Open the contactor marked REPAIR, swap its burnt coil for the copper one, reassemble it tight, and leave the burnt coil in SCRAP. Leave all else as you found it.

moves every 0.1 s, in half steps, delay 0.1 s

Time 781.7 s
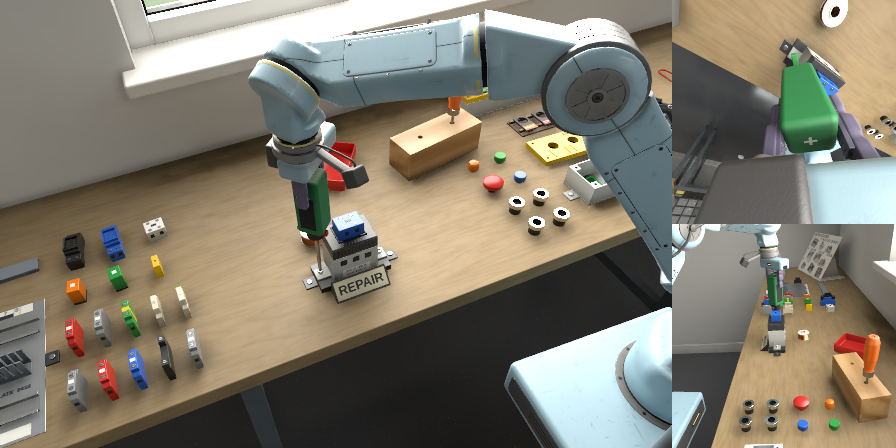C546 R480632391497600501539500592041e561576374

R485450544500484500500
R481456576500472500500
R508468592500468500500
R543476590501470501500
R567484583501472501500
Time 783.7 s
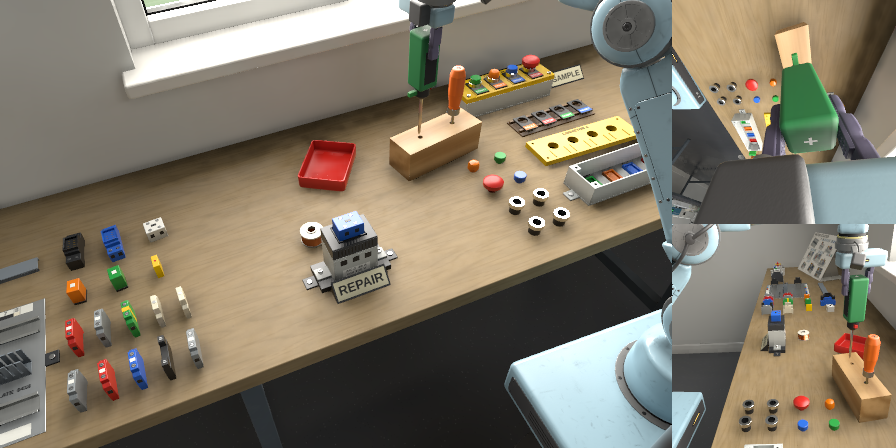C546 R535617467498600499448500586041e589577407

hold
hold
R499508499
R500520497
R501530499
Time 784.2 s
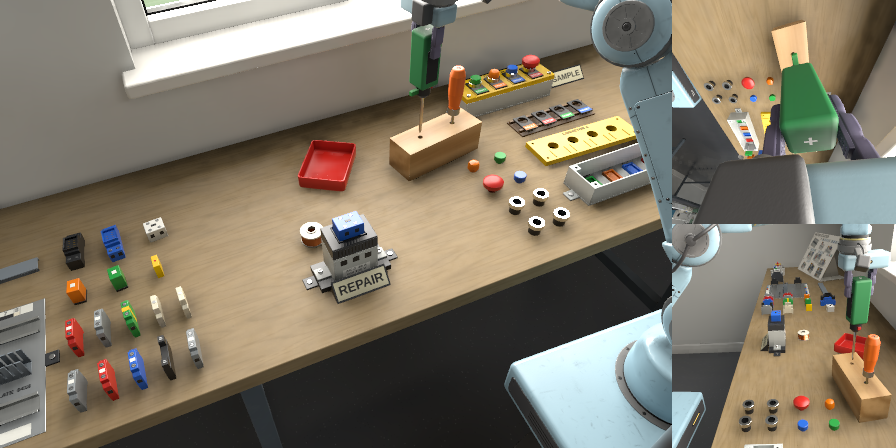C546 R536619468498600499448500585041e590577407

R500536500
R500552500
R500566500
R500556500
R500540500
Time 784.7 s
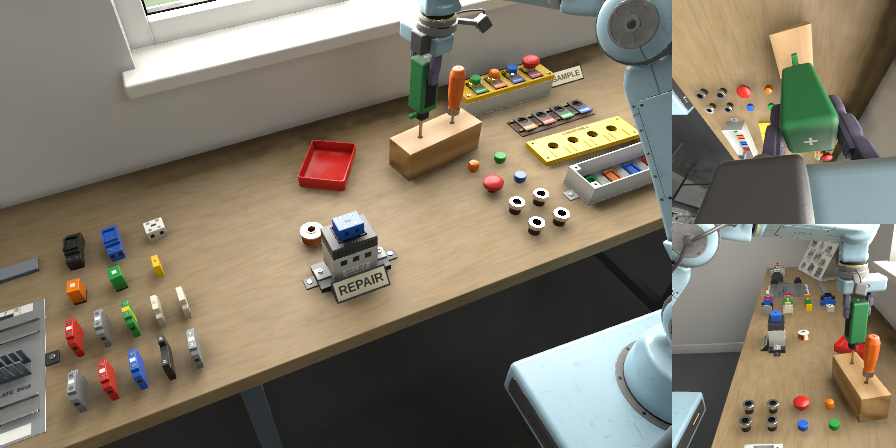C546 R536633469498600499448500585041e591577408

R500518500
hold
R500498500
hold
R500500500500500500511
hold
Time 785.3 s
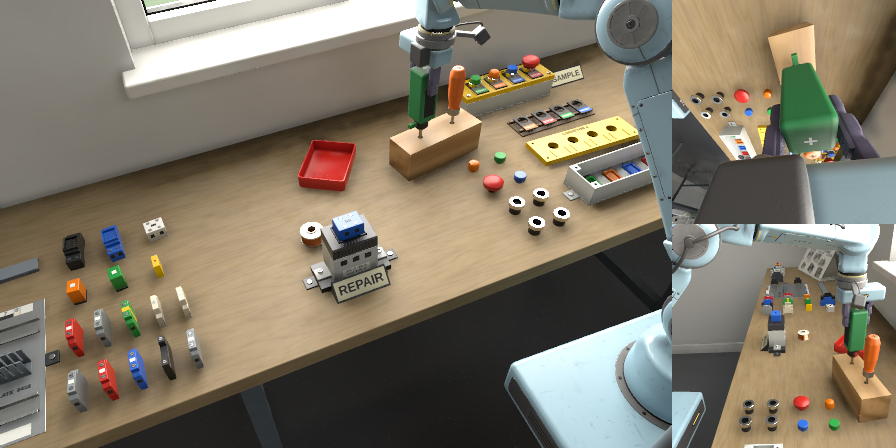C546 R536637468498600499448500585042e591577408

hold
hold
hold
R503498497
R504494496
R503476497
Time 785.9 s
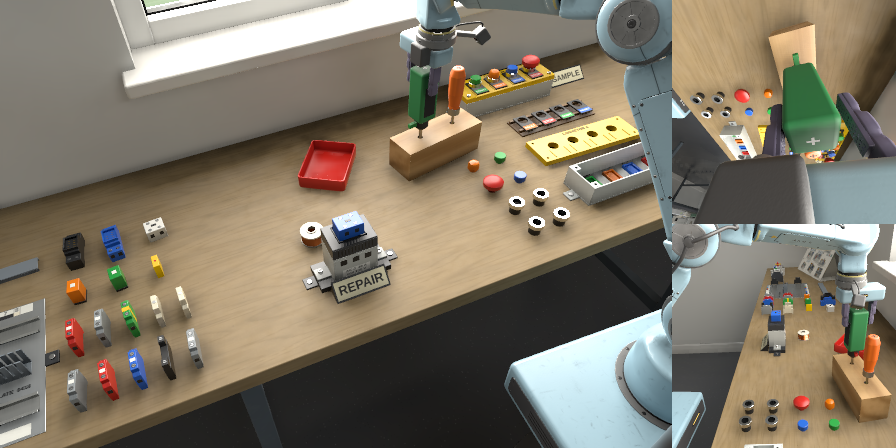C546 R536636468498600499448500585053e592577408

R499456499
R499426499
R496410493501500499518
R480444461501504499500
R461490425499506499500
